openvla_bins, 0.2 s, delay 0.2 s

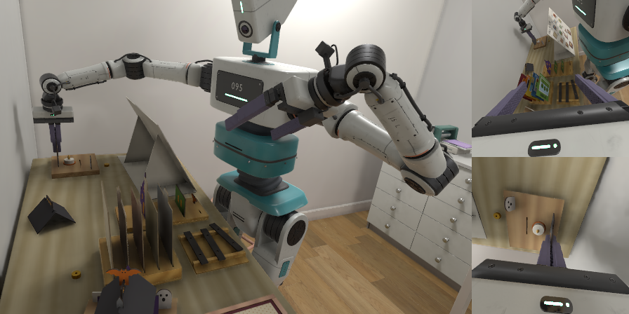R -692 -34 1277, -17 86 48, -89 8 -46, 3. L 42 -60 715, -65 32 68, 74 10 66, 128. Base. Camera 1398, 10 -93 -36

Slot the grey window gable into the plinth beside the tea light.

128 128 128 128 128 128 0 128 128 128 128 128 128 255 128 128 128
